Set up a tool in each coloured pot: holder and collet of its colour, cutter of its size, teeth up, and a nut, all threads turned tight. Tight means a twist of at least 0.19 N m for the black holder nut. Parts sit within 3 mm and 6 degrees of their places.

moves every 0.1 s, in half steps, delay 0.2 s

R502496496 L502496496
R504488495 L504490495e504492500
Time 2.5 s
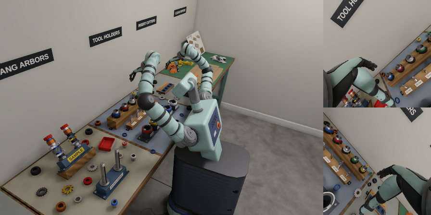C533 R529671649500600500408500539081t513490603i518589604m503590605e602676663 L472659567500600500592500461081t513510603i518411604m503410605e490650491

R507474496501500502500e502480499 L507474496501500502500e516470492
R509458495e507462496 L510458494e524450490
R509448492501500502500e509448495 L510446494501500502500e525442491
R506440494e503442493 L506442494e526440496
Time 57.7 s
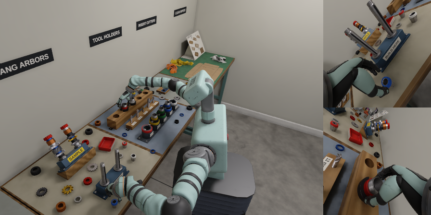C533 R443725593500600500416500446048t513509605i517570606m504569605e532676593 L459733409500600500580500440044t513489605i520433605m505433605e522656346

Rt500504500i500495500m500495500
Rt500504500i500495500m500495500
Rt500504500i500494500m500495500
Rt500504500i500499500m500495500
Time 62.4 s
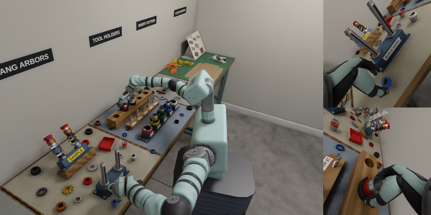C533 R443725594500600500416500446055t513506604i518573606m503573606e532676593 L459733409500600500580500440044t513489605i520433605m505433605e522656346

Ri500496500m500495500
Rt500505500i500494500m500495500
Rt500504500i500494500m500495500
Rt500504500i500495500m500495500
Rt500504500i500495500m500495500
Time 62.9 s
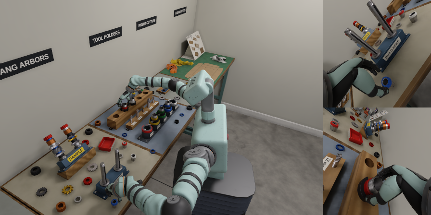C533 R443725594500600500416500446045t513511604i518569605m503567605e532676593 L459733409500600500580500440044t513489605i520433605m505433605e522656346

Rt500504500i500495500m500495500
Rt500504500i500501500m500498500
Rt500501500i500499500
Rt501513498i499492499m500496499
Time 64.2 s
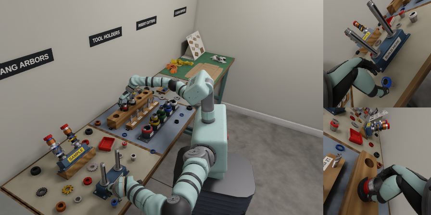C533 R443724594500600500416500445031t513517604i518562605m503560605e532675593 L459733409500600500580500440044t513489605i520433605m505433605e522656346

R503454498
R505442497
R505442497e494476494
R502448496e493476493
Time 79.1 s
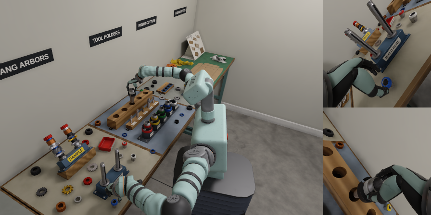C533 R455704616500600500404500529032t513516604i519561605m504560605e551659600 L459733409500600500580500440044t513489605i520433605m505433605e522656346

R545456505
R559460508
R569468509t504531489i497478493
R572476510
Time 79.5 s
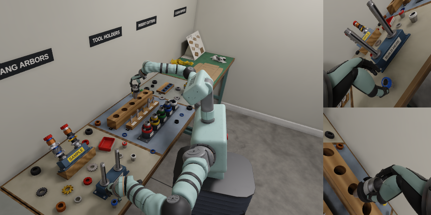C533 R464696618500600500404500529032t512516604i519561605m504560605e561655601 L459733409500600500580500440044t513489605i520433605m505433605e523656346

R572482510
R572486510
R573488511
R573488511
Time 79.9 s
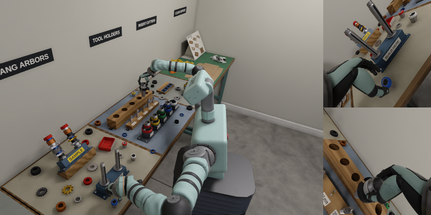C533 R480693621499600500404499529032t514516605i517561605m503559605e575652602 L459733409500600500580500440044t513489605i520433605m505433605e522656346

R573488511
R573488511
R575488510
R572488510
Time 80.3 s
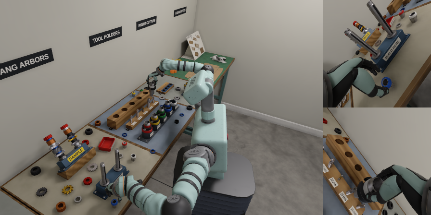C533 R495693624499600500404499529032t514516605i517561605m503559605e590649599 L459733409500600500580500440044t513489605i520433605m505433605e522656346

R572490510
R573490511e550500481
R573492511e548504480
R572494510t501531489i500478493e545502477
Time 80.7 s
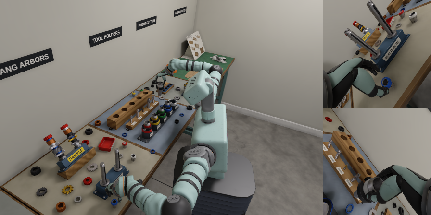C533 R509693626500600500404500529032t514516605i517561605m503559605e599648595 L459733409500600500580500440044t513489605i520433605m505433605e522656346

R571500508e542504476
R569506509
R562520509
R551530506
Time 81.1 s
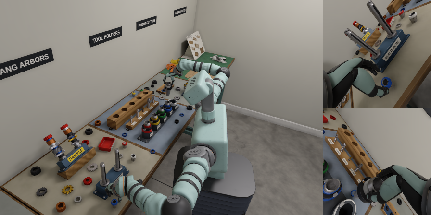C533 R525694629499600500404499529032t513516604i518561605m503559605e611649589 L459733409500600500580500440044t513489605i520433605m505433605e522656346

R533532503
R516528499
R505512497
R502496496
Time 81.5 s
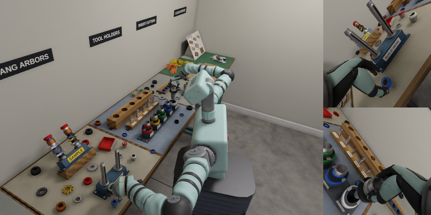C533 R534704631500600500404500529032t513516604i518561605m503559605e617651586 L459733409500600500580500440044t513489605i520433605m505433605e522656346

hold
hold
hold
hold
R500514496500502500500
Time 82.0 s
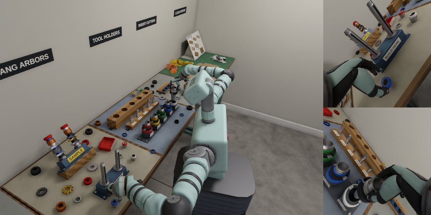C533 R534705631500600500404500529032t513516604i518561605m503559605e617651586 L459733409500600500580500440044t513489605i520433605m505433605e522656346

R500540496
R501552494500502500500
R502552496
R502542496
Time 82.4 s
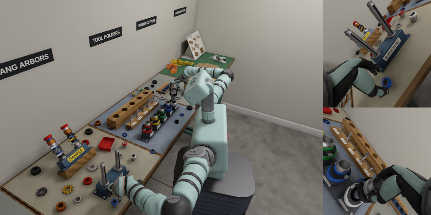C533 R534710631500600500405500530032t513516604i518561605m503559605e616651586 L459733409500600500580500440044t513489605i520433605m505433605e522656346

R502530496
R502520496e494510509
R502512496
R502500496
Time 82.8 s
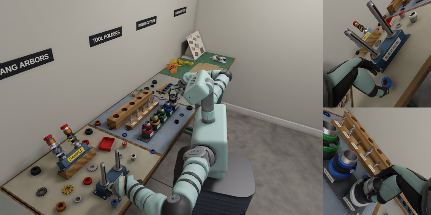C533 R534722631500600499405500531032t513516604i518561605m503559605e614652588 L459733409500600500580500440044t513489605i520433605m505433605e522656346

hold
R501492497502500499500
hold
hold
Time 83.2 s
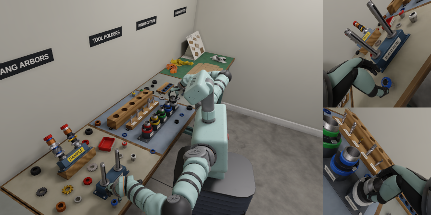C533 R534725631500600500405500531032t513516604i518561605m503559605e614653589 L459733409500600500580500440044t513489605i520433605m505433605e522656346

R503496498t501527492i499483496m501490497
Rt500523494i499485497m501491497
Rt500509500i499498501m501501500
Rt500492502i501518501m501514502
Rt500479500i501524499m501520501
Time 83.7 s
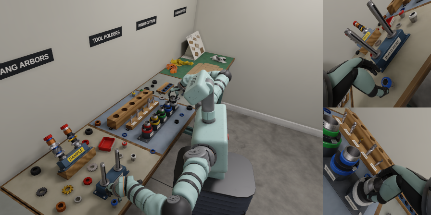C533 R534725631500600500405500531033t512516605i518562606m503560605e614653589 L459733409500600500580500440044t513489605i520433605m505433605e522656346

Rt500478499m502525500
Rt501482498i501511498m501519498
Rt500489497i501506498
hold
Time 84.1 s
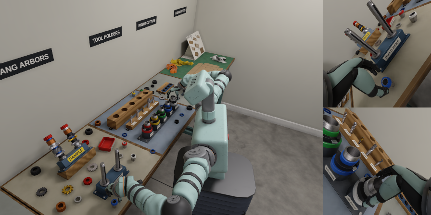C533 R534725631500600500405500531074t512497605i519584606m505582607e614653589 L459733409500600500580500440044t513489605i520433605m505433605e522656346

hold
hold
hold
R502492499t500502501i500502500m500499500
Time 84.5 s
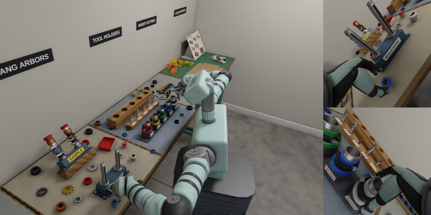C533 R534725631500600500405500531081t512489603i520585606m505590605e614653589 L459733409500600500580500440044t513489605i520433605m505433605e522656346

R502468499t500512502i500496500m500494500
R500444496t500517502i500490500m500488500
R493438485500496500500i500489500m500488500
R485446472500494500500t500509500i500490500m500488500
R468462449500492500500t500501500i501500500m500498500
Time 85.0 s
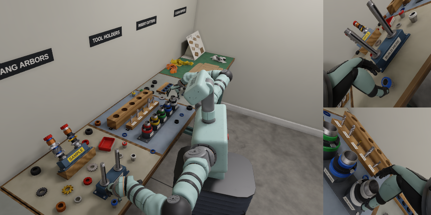C533 R534718631500600500405500531071t513499605i520581606m505584605e615652588 L459733409500600500580500440044t513489605i520433605m505433605e522656346

R454480425498488501500t501513499i500494500m500493500
R449492414498488501500t500501500i500498500m500496500e485494509
R447498410500488500500t500508500i500496500m500495500
R447498410500488500500t500495500i500500499m500499500
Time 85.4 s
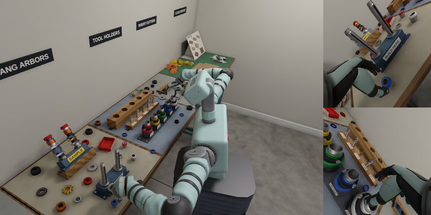C533 R527710620500600500403500524054t513507605i520574606m505575605e615649587 L459733409500600500580500440044t513489605i520433605m505433605e522656346

R447498410498486501500
R448500412498486501500i500501500
R448500412499488503500
R449498409499488503500e445512529
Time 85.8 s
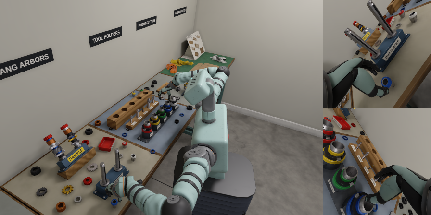C533 R513711598501600501401501514049t513509605i520571605m505571605e606647592 L459733409500600500580500440044t513489605i520433605m505433605e522656346

R452498407498488501500
R455498408498488501500
R457500407498488501500
R458500406500488500500
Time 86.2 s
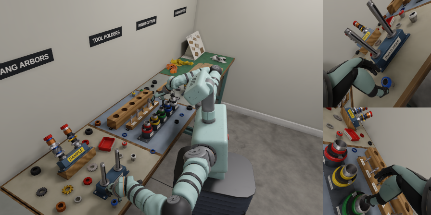C533 R502711578500600501400500505051t513507605i520571606m505571605e592649598 L459733409500600500580500440044t513489605i520433605m505433605e522656346

R460498405500486500500
R463498403498486501500
R466498403498488501500e395518501
R468498402498488501500e390514490
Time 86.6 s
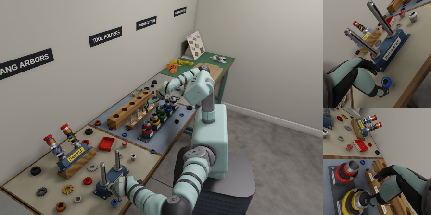C533 R492711557501600501400501495051t513507605i520571606m505571605e571654602 L459733409500600500580500440044t513489605i520433605m505433605e522656346

R470498401499488503500
R471500400500488500500
R472500402500488500500
R476502400498486501500
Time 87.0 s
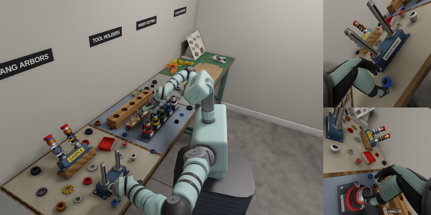C533 R485712535500600501401500486051t513507605i520571606m505571605e547657598 L459733409500600500580500440044t513489605i520433605m505433605e522656346

R477502399498486501500
R479508400498488501500
R478514403498488501500
R480526407498488501500
